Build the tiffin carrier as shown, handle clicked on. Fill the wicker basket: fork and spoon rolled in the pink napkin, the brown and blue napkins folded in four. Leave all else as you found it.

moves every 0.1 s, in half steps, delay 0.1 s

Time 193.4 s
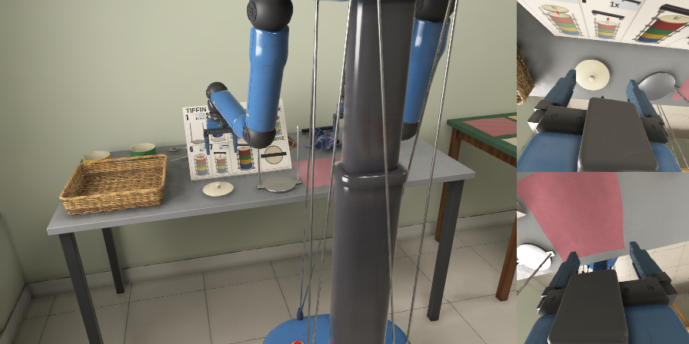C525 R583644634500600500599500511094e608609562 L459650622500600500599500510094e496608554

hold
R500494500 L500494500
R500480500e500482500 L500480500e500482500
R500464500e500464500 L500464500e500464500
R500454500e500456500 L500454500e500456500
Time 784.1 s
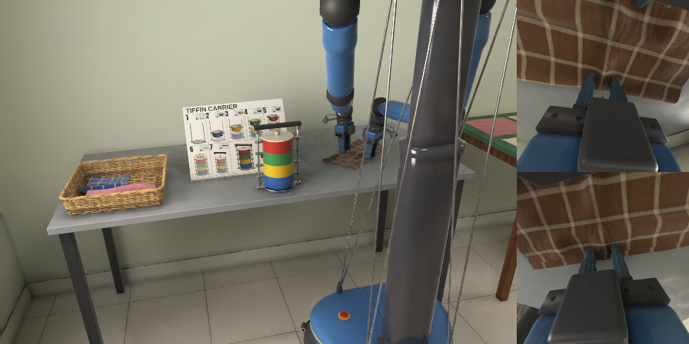C525 R614682670489599509563500577031e659612597 L591682689505600496436500423031e569596619

hold
R502506500500500500500
L500504500
R500506498500500500494 L500504500500500500494
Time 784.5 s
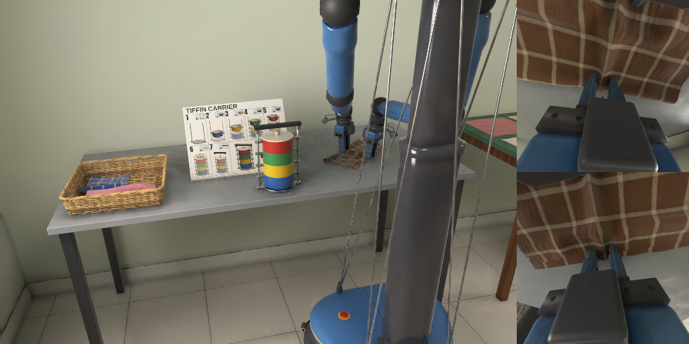C525 R614682670489599508563500577025e659612597 L590682689506600496436501423025e569596619

hold
hold
hold
R502506500500500500494 L500504500498500500494
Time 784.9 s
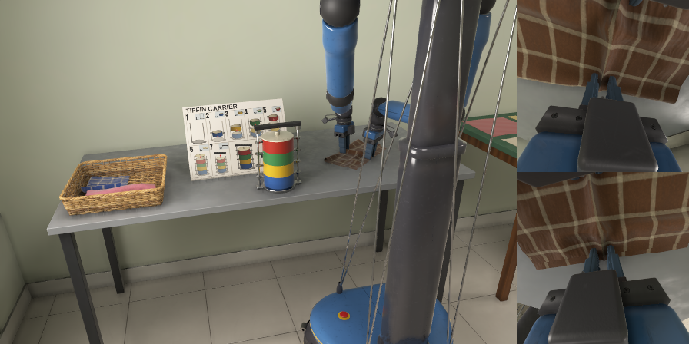C525 R614682670489599509563500577019e659612597 L590682689506600496436501423019e569597619

hold
L500504500500500500497
hold
R502506498498500500496 L500504500500500500497
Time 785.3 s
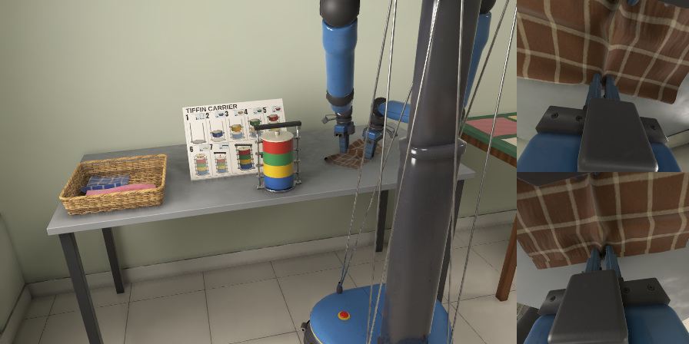C525 R614682670489599509563500577013e659612597 L590682689505600496437500423011e569596619

hold
hold
hold
R502506500500500500497 L500504498500500500497
hold
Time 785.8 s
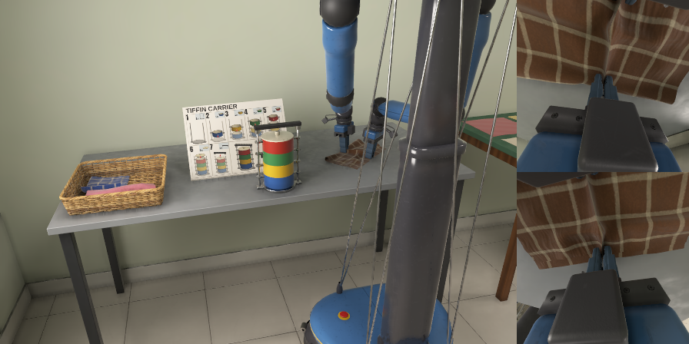C525 R614682670489599508563500577009e659612597 L590682689505600496437500423007e569596619

L498504500498500500504
hold
L498504500500500500495
R500506498500500500490
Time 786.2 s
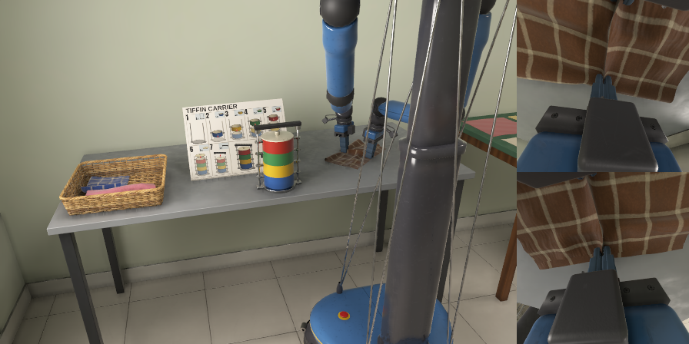C525 R614682670489599509563500577005e659612597 L591682689505600496437500423004e569596619

hold
hold
hold
hold
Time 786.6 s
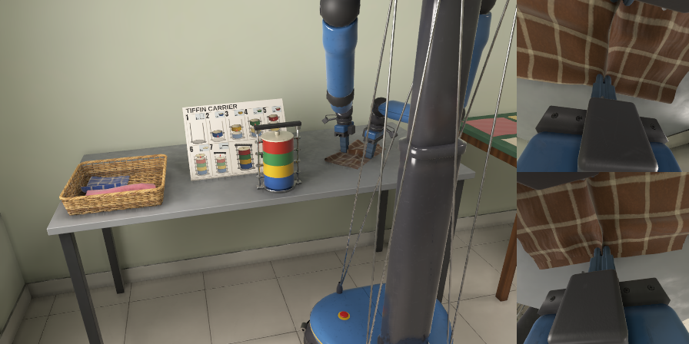C525 R614682670489599509563500577004e659612597 L591682689505600496436500423002e569596619

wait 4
R502500498 L498496500
R502492498 L498488500
R502478500 L500476502
R500464498 L500466500
R500454496 L498456500
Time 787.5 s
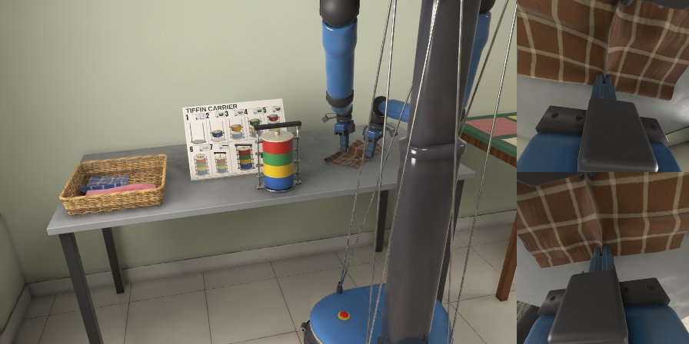C525 R614679670489599509563500577004e660612596 L591679689505600496437500423002e569597617

R502448498 L498446500
R502444500 L500442500
R500446500 L500446500
R500466500 L498466502
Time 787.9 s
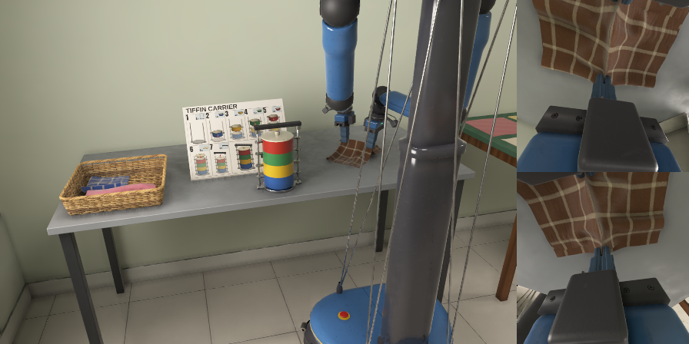C525 R614668670489599509563500578004e660612596 L591668689506600496436500423002e568599615

hold
hold
hold
hold
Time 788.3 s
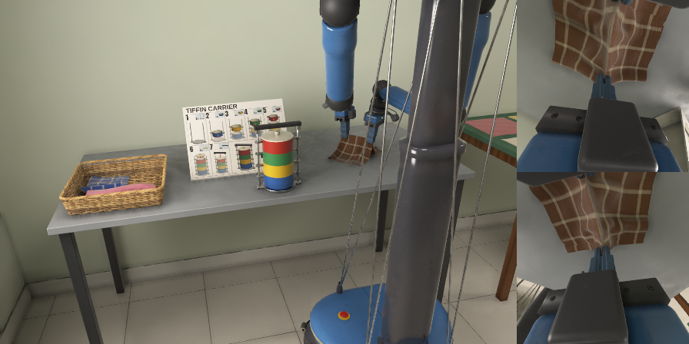C525 R614664670489599509563500578004e660612596 L590664689505600496436500423002e568599614

R500472498 L500472502
R500446498 L500444502
R502436498 L500434500
R502438498 L498436498
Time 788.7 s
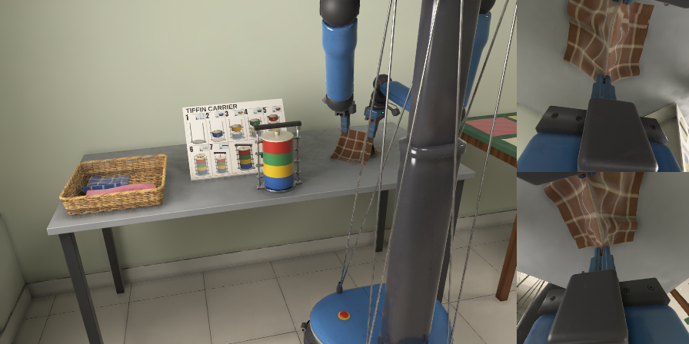C525 R614656670489599509563500577004e660612596 L591656689505600496437500423002e568599614

R502442494502496496500 L496440494502496498500
R503450490504492494500 L495448486506492495500
R503460482507486493500 L492460471508486495500
R502470472509480493500 L490468455508480495500
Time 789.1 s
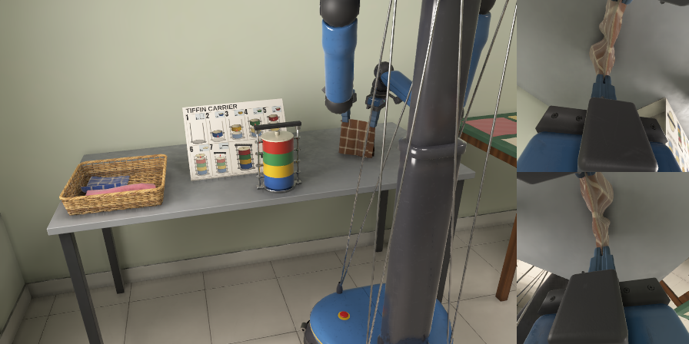C525 R614644669491599511560497580004e659611598 L590645687508600499440504420002e567601612

R505478462508474495500 L487476441508474495500
R505482458508468495500 L486482429508468495500
R506486456508466497500 L488486423506464496500
R504490456506464496500 L488490421506464498500
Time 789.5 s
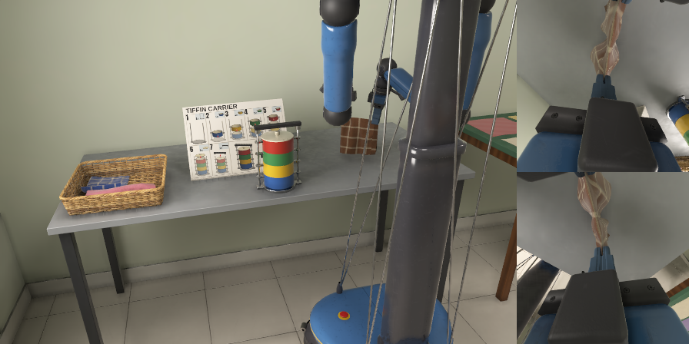C525 R615640662493598516544489589004e662612592 L588640676512599507455511411002e564607598

R502494456504464498500 L489494419506464498500
R502496456504464498500 L488496419504462500500
R500498456504464498500 L490498419502462500500
R497500458502464500500 L492500419502464500500
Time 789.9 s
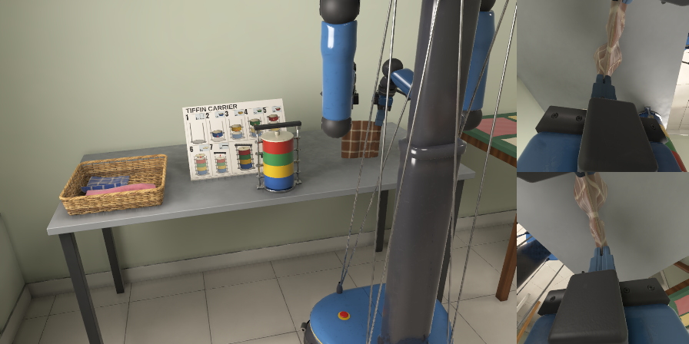C525 R615638651489598518515484597004e668611585 L585638656510598515484516403002e560611579

R497500460502466500500 L492500421502466500500
R497500462502468500500 L494500425502466500500
R497500466502472500500 L495502435500470500500
R496500474500476500500 L496502448500476502500
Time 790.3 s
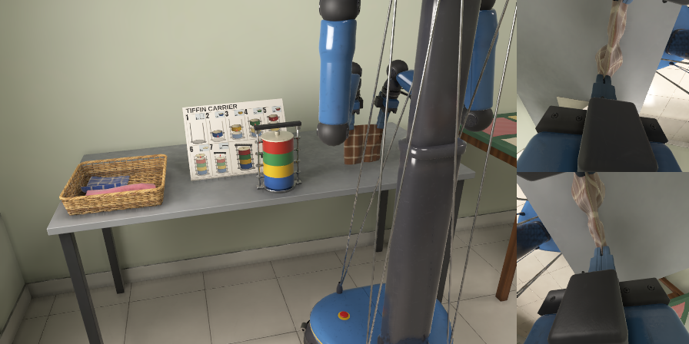C525 R615638643485598516491482598004e674610579 L584638640506598518509518402002e554611562

R497502484500484500500 L497500464500484502500
R499502490500490500500 L498500480498490500500
L499500492
R500500500
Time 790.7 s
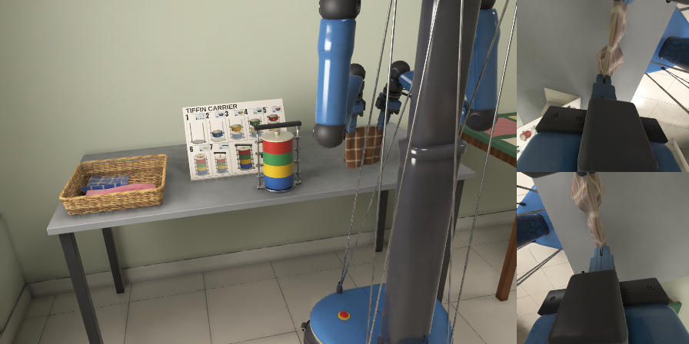C525 R614638639483597515481482596004e676610577 L584638633504598519519518403002e550610555

hold
hold
hold
R500498500 L498498498
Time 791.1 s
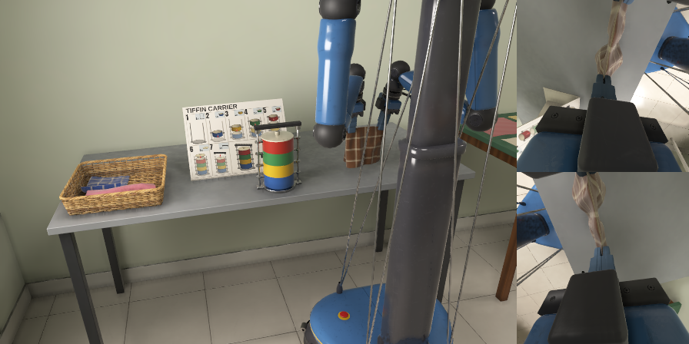C525 R614638639483597515480482596004e676610577 L584638633504598518519517403002e550610555

R500486502e498486502 L498486498e498486498
R500468502e498468502 L500470500e498468500
R502456500e498458502 L500456500e500458502
R502450500e498458502 L498450500e502458502
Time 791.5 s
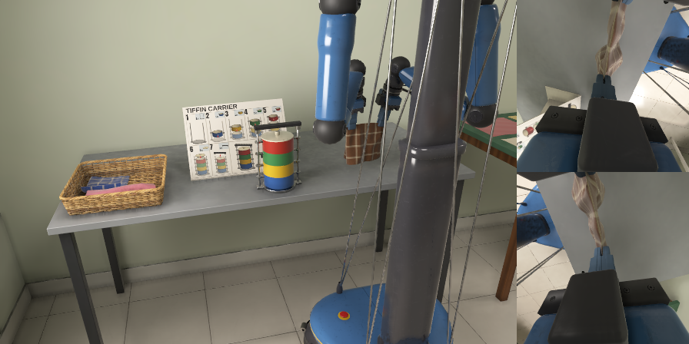C525 R614633639483597515480482596004e676607578 L584633633504598518519517403002e550607555

R500452500e498460502 L498452500e500458502
R500462500e500458500 L498462500e498458498
R502478500e502466496 L500478500e496466496
hold
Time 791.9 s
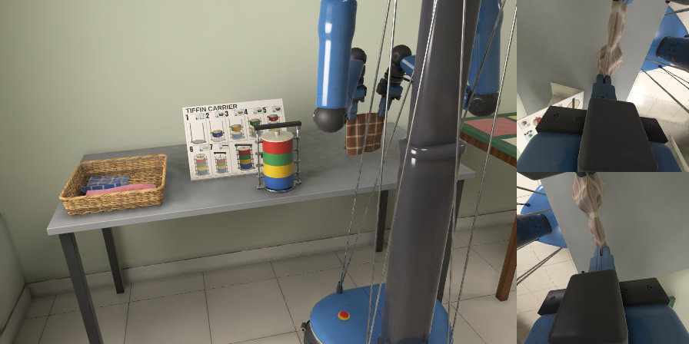C525 R614624639483597515480482596004e676597578 L584624633504598518519517403002e550598556

hold
hold
hold
hold
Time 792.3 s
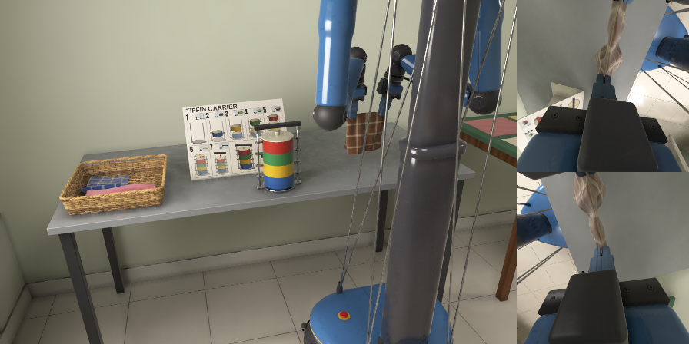C525 R614624639483598515480482596004e676595577 L584624633504598518519517403002e550596555

hold
hold
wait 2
B498501500
B490504500
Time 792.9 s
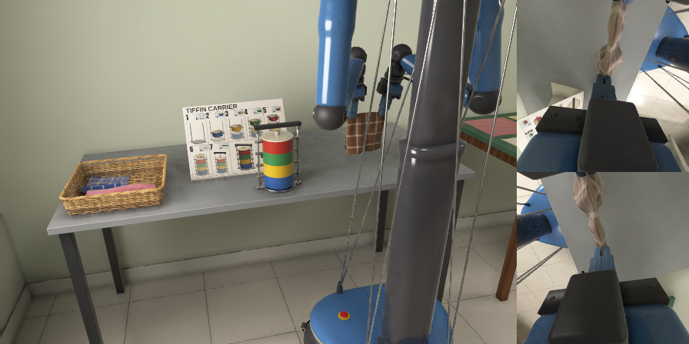C525 R614624639483597515480482596004e676595577 L584624633504598518519517403002e550596555

B479509500
R498498494 L497498492 B468513500
B459517499
B452519499
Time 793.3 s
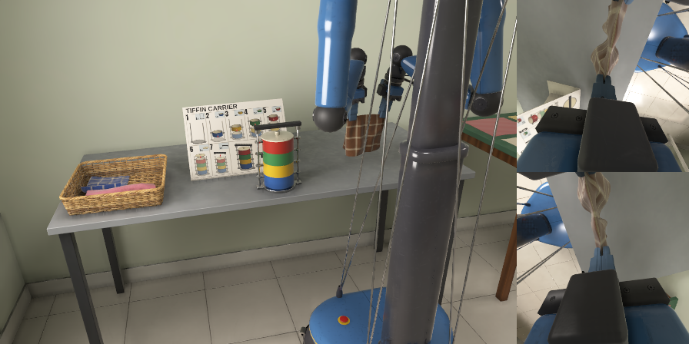C525 R613625632483598514480483597004e675595569 L583624626504598518519516403002e548596547

B450521499
B451520500
B454519500
B461516500
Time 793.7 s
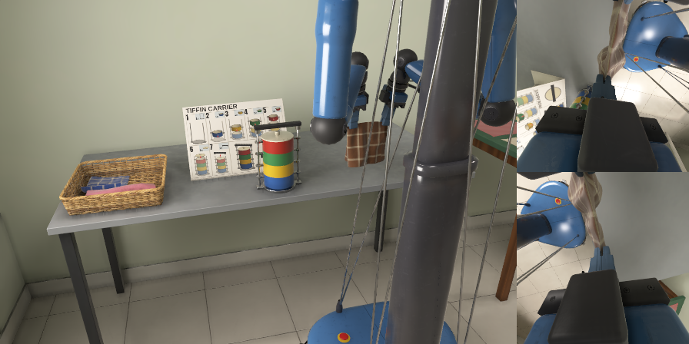C525 R609624610483597515481482596004e670595546 L579624604504598519519517403002e544596524

B470513499
B480508499
B490504500
R503502508498500500500 B498502500
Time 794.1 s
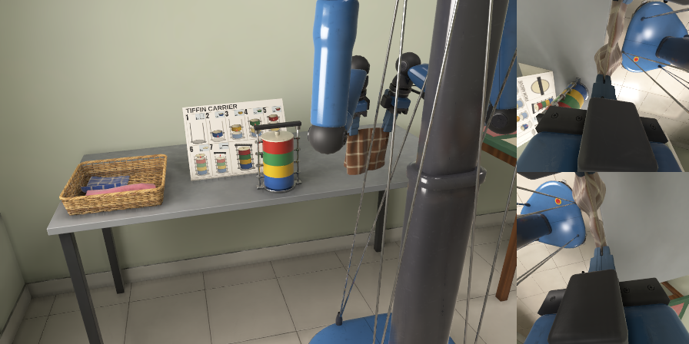C525 R605624593483597515481482596004e667595531 L575624587504598519519518403002e541596509

B501506500
B501511500
B500517500
B499522500
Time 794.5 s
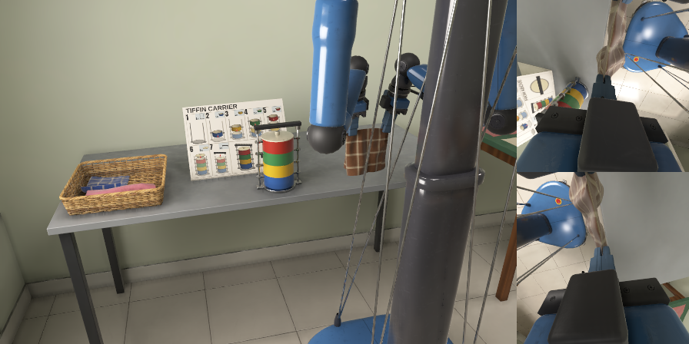C525 R604624593483598514481483597004e665595530 L574624587504598518519517403002e539596508

B499528500
B499532499
B500535499
B500539499
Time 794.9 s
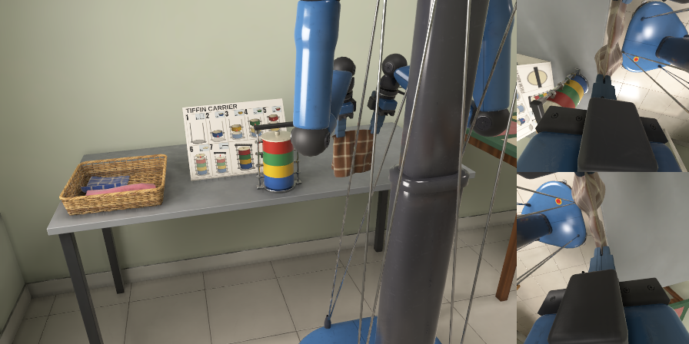C525 R592624589483598514481482597004e653595528 L562624583504598518519517403002e527596506

B501543500
R498498500 B500546500
B500549499
B500552499
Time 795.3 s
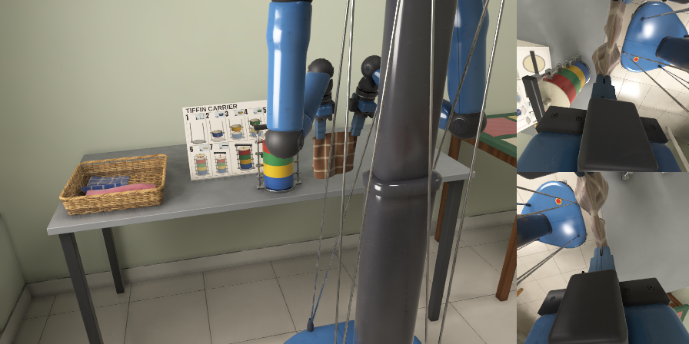C525 R574624586483598514481483597004e635595524 L544624580504598518519517403002e509596502

B500554499
B500556499
B500557499
B500558500
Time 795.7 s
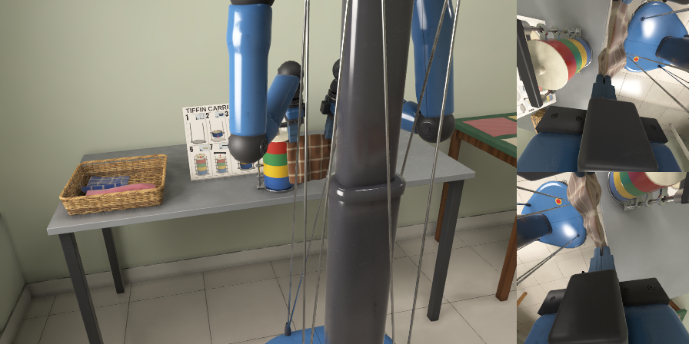C525 R554624582483598514481482597004e612595519 L524624576504598518518517403002e486596498

B500559500
B500559499
B500558499
B500557499
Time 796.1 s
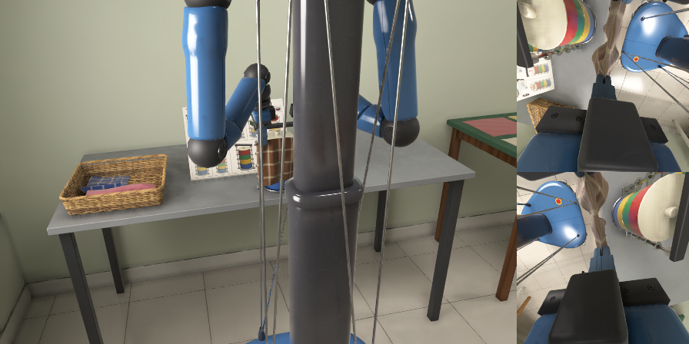C525 R525624576483598514482483597004e587595514 L495624571504598518518517403002e461596493

B500556499
B500554499
B500551499
B500549499
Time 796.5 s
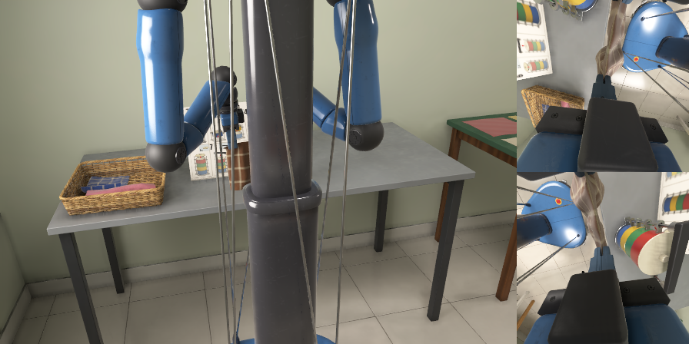C525 R501624572483598514482483597004e563595509 L471624566504598518518517403002e436596489

B500546500
B500542500
B500538500
B500535499
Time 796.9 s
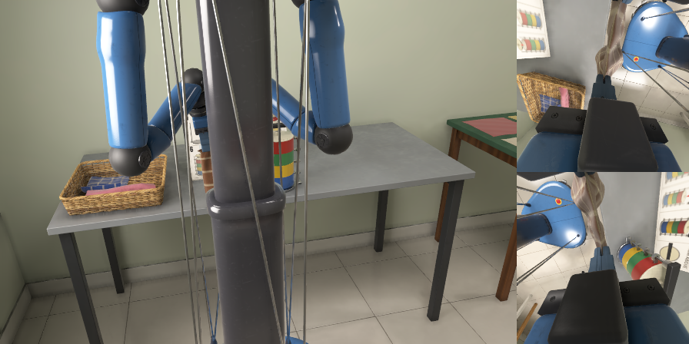C525 R481624568484598515482483597004e543595506 L451624562505598518518517403002e416596485

B500531499
R504500500 B500526499
B500520500
B500515500
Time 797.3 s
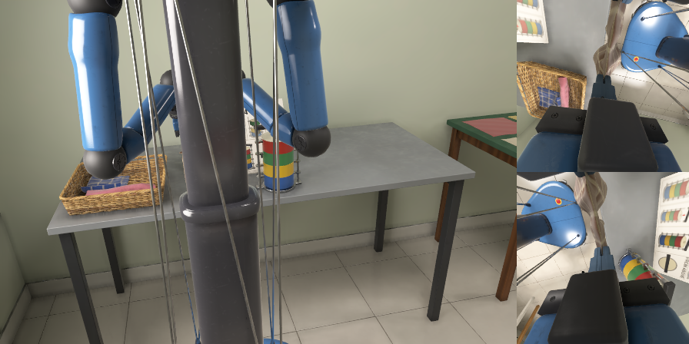C525 R468624565484598515482483597004e529595503 L438624560505598518518517403002e403596483

B500511500
B500506500
B502503500
B507504500
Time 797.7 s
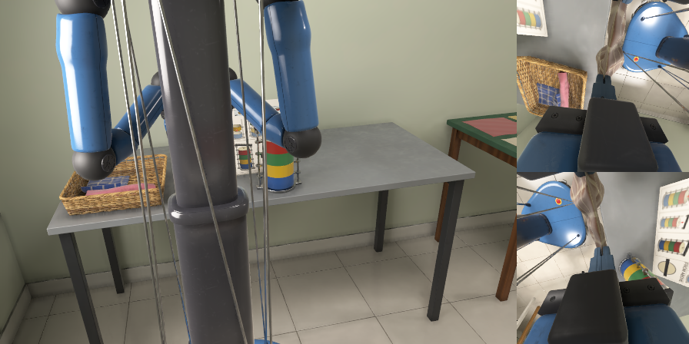C525 R463624564484598515482483597004e524595502 L433624559505598518518517403002e398596482

B515510500
B523515500
B529520500
B534523500
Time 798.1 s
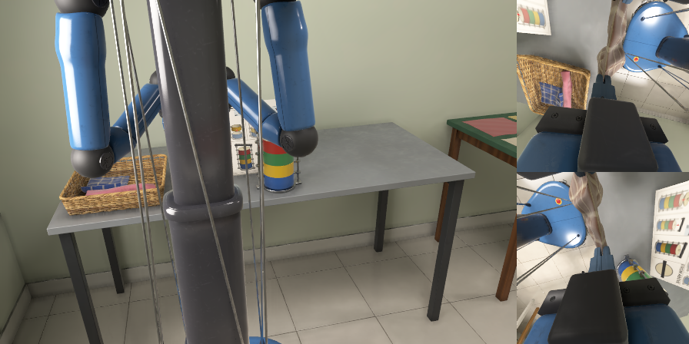C525 R461624567483597515482482597004e520595507 L431623562504598519518518403002e393596487

B537525500
B539526499
B537525499
B535523500
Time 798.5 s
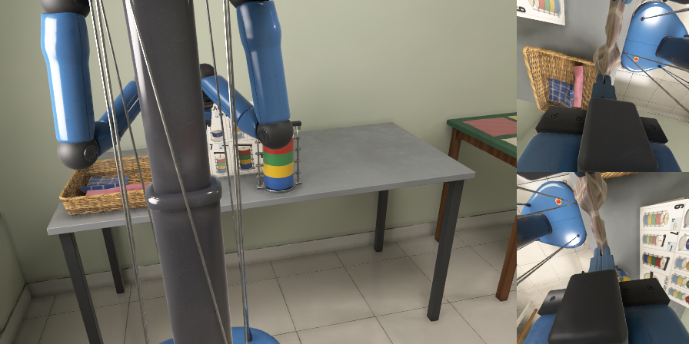C525 R445624583484598514482483597004e506595521 L415624578505598518518517403002e380596500

B531520500
B526517500
B520513500
B513509500
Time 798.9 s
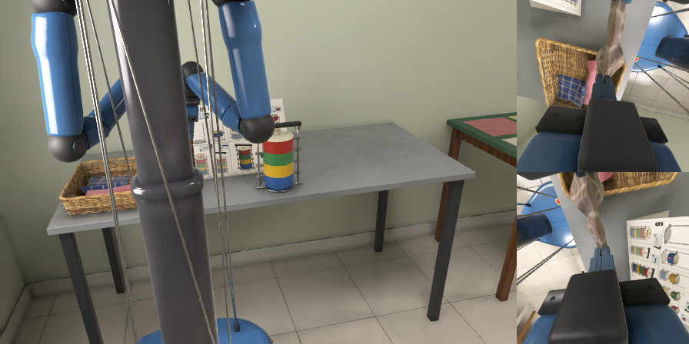C525 R433624596484598514482483597004e494595533 L403624590505598518517517403002e368596513

hold
hold
hold
hold
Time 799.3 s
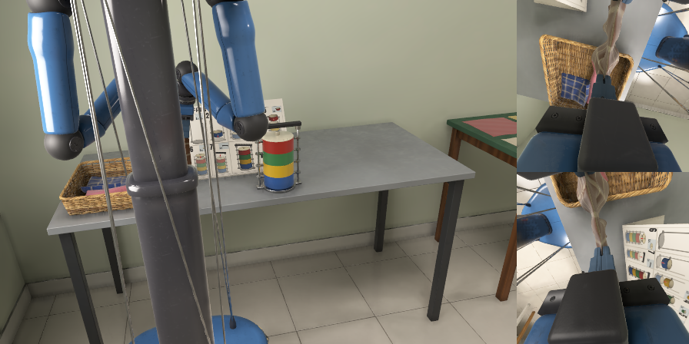C525 R430624599484598514482483597004e491595536 L400624593505598518518517403002e365596515

hold
hold
hold
hold
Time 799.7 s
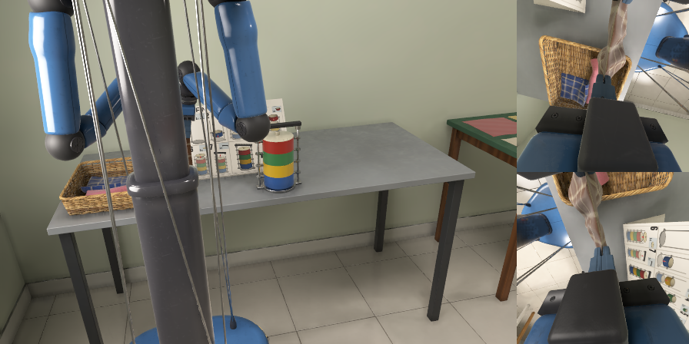C525 R431624598483598515482482597004e492595535 L401624592504598518517517403002e365596515

hold
hold
hold
R500500500 L500500500
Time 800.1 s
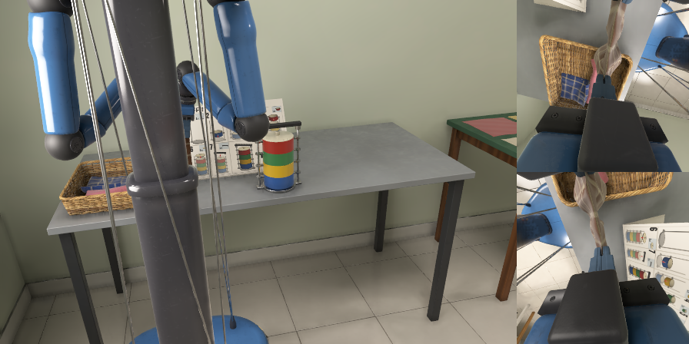C525 R431624598483598515482483597004e492595535 L401624593504598518517517403002e365596515

hold
hold
hold
hold
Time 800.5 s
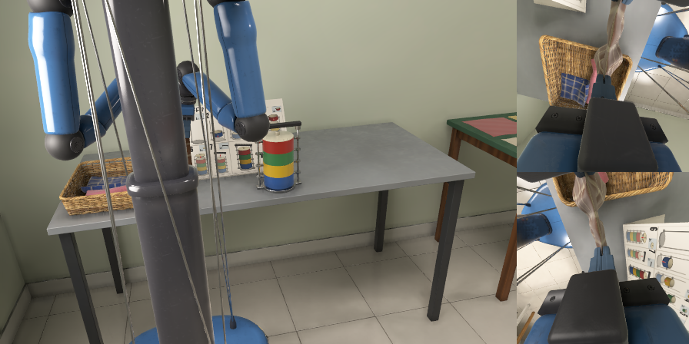C525 R431624598484598515482483597004e492595535 L401624593504598518517517403002e365596515

hold
hold
hold
hold
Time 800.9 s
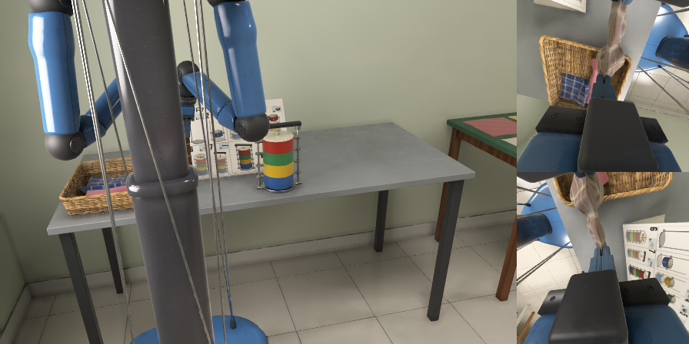C525 R431624598483598515482483597004e492595535 L401624592504598518517517403002e365596516

hold
hold
hold
hold
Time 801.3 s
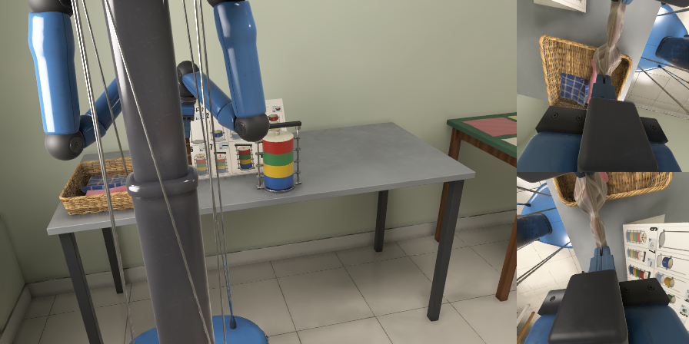C525 R431624598484598515482483597004e492595535 L401624593504598518517517403002e365596516

hold
hold
hold
hold
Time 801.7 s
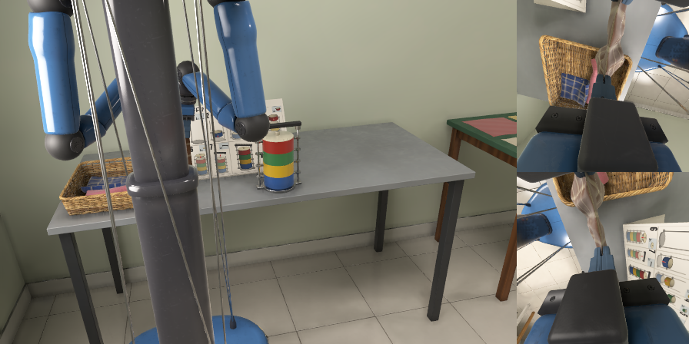C525 R431624598484598515482483597004e492595535 L401624592504598518517517403002e365596516

hold
hold
hold
hold
